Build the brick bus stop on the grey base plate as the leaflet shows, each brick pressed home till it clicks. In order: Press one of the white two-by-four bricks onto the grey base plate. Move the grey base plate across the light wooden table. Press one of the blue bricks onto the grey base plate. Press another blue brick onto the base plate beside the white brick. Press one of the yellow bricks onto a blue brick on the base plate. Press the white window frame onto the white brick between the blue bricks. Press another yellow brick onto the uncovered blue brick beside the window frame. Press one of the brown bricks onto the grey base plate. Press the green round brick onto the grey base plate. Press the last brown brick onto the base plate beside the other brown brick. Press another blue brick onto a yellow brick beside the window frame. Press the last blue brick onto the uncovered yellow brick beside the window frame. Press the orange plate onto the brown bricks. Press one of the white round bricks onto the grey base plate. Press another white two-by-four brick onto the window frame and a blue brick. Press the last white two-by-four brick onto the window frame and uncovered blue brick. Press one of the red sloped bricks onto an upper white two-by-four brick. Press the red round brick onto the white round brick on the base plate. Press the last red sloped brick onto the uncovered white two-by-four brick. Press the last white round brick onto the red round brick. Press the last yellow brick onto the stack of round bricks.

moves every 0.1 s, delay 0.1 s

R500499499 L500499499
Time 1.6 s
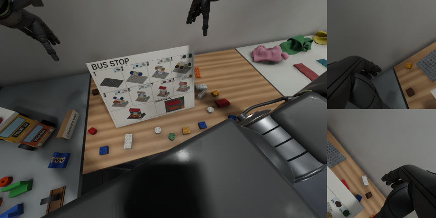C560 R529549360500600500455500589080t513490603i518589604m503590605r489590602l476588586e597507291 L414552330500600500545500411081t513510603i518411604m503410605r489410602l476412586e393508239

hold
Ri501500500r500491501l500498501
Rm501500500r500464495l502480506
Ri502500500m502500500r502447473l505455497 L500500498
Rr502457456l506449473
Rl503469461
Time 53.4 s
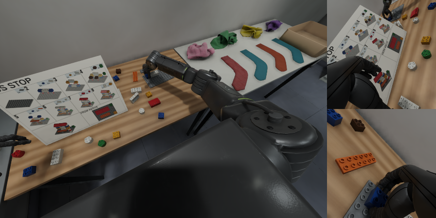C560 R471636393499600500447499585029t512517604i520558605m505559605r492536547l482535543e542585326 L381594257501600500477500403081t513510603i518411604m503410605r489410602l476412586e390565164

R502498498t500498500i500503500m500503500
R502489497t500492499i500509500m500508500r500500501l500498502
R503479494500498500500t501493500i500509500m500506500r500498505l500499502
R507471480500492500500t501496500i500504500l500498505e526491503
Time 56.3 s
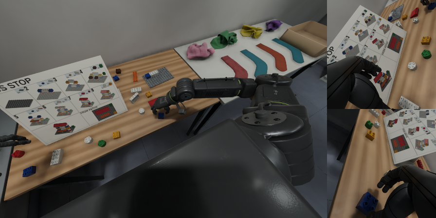C560 R496630315500600500400500504043t513511604i520567605m505567605r492534556l482533550e593577311 L381594257500600500477500403081t513510603i518411604m503410605r489410602l476412586e390565164

R501518499
hold
R500504500
hold
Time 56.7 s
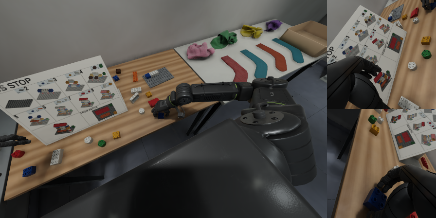C560 R496636315500600500400500504043t513511604i520567605m505567605r492534556l482533550e592580310 L381594257500600500477500403081t513510603i518411604m503410605r489410602l476412586e390565164

hold
hold
Rt500503500i500497500m500498500
Rt500508500i500492500m500492500
Rt500512500i500488500m500489500
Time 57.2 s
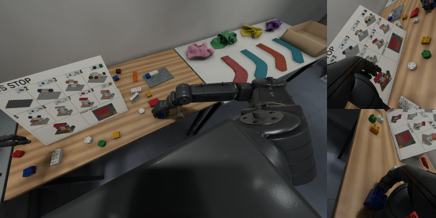C560 R496637316500600500400500504041t513512604i520566605m505566605r492534556l482533550e592580310 L381594257500600500477500403081t513510603i518411604m503410605r489410602l476412586e390565164

Rt500511500i500489500m500489500
Rt500502500i499500500m500501500r500500499l500500499
R501500499t501511497i499497498m500498498r500500498l500500498
Rt502521494i499493498m499493497r500500497
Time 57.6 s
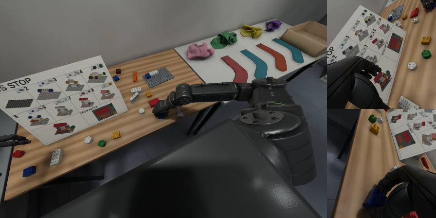C560 R496637316500600500400500504028t513517605i520559606m505559605r492534556l482533550e592580310 L381594257500600500477500403081t513510603i518411604m503410605r489410602l476412586e390565164

Rt502523492i499489497m499489496l501500498
R501498499t502523493i499486497m499487496r500500498l501500498
R501489500m500487496r500500498e500493503
R501478502500502500500r500500498l500500498e501487505
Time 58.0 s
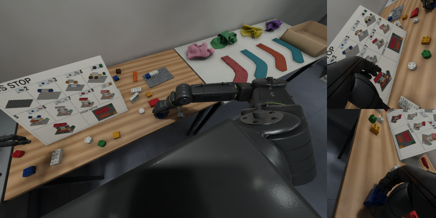C560 R496637315500600500400500504026t513520604i520559605m505559605r492534552l483533547e592580310 L381594257500600500477500403081t513510603i518411604m503410605r489410602l476412586e390565164

R502468512500506500500r500500498l500500498e503484505
R503463525500511500500
R505468541500516500500t502524492r499500498l500500498
R506477554500518500500
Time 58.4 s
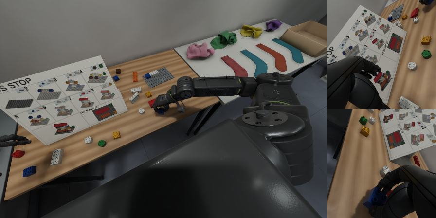C560 R496628320500600500401500511026t513520604i520559605m506559605r492533550l483533545e593576311 L381594257500600500477500403081t513510603i518411604m503410605r489410602l476412586e390565164

R507487564500520500500
R506492568500520500500r500501499l500501499
R505495570500520500500
R503496570500520500500
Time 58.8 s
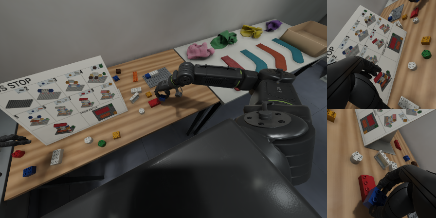C560 R498623340500600500405500532026t513520604i520559605m506559605r492534549l482533544e592574313 L381594257500600500477500403081t513510603i518411604m503410605r489410602l476412586e390565164

R501497570501520500500
R498497570501520500500r500501499l500501499
R496498570501520500500
R494498570501521500500
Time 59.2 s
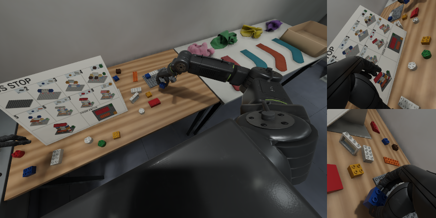C560 R498622359500600499413501549026t513520604i520559605m506559605r492534548l482534543e586575317 L381594257500600500477500403081t513510603i518411604m503410605r489410602l476412586e390565164

R493498570501521500500e460504520
R492498569501521500500
R493499569501520499500r500501499
R492502567502520500500
